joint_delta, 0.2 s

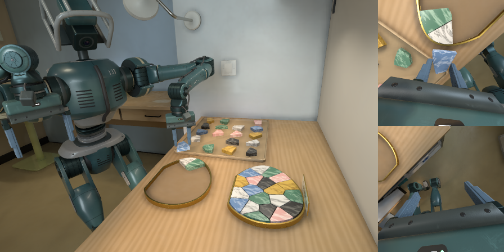R joints 113 66 -89 125 -70 102 -119, 340 -257 229, 0 0 -100, 0 -100 0, 110. L joints 97 53 -105 127 88 -81 35, 355 190 71, 0 0 -100, -62 -79 0, 43. Torso joints 336. Base. Camera 980 -355 444, -68 64 -35, 70 71 -7

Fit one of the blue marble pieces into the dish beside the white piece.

R502500501498503503500500 L503461504482506505730496 T497 B500500500
